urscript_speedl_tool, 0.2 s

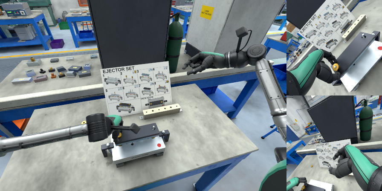R 187 272 489, -82 54 -15, -18 0 98, 16, tips 15 25 124, 15 68 125, 6 44 74, -10 40 66, -22 39 60. L -105 492 320, 0 100 0, -3 0 -100, 36, tips 16 -21 124, 23 -72 125, 6 -73 125, -10 -40 66, -21 -39 59. Base. Head -15 39. Camera 637, 0 65 76, 100 -1 0

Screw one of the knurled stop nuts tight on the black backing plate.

speedl(in_tool([0.000, 0.000, 0.000, 0.00, 0.00, 0.00]), a=5) # right
rq_move(214) # right
set_thumb([0.000, 0.000, 0.000]) # right
set_index([0.000, 0.000, 0.000]) # right
set_middle([0.000, 0.000, 0.000]) # right
set_ring([0.000, 0.000, 0.000]) # right
set_little([0.000, 0.000, 0.000]) # right
speedl(in_tool([0.004, -0.007, -0.007, -0.02, 0.02, 0.07]), a=5) # left
rq_move(170) # left
set_thumb([-0.003, -0.019, 0.000]) # left
set_index([0.000, 0.011, 0.000]) # left
set_middle([0.000, 0.016, 0.000]) # left
set_ring([0.000, 0.000, 0.000]) # left
set_little([0.000, 0.000, 0.000]) # left
set_base([0.000, 0.000, 0.00])
set_head([0.00, 0.00])
